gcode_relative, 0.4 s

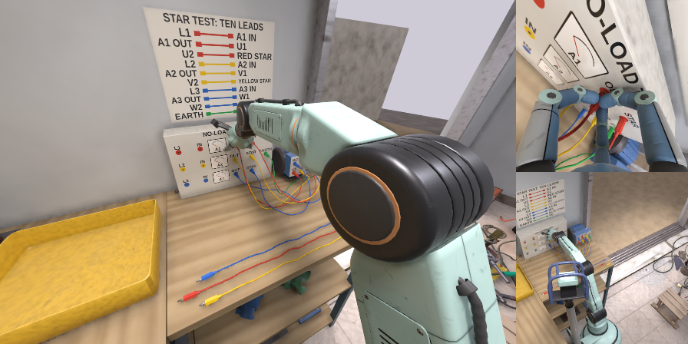R 720 -4 1059, 81 -1 -59, 28 -87 40, 5, tips 0 -14 133, 4 1 129, -12 7 133. Base. Head -24 30. Camera 100 173 1307, 79 -35 -51, -41 -91 0

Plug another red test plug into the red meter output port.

G91 G1 X-4.3 Y-0.5 Z-0.1 A0.0 B0.0 C0.0 S9.4
M100 (thumb) 0.0 -14.7 8.4
M100 (index) 7.5 4.5 2.6
M100 (middle) -18.2 12.8 14.2
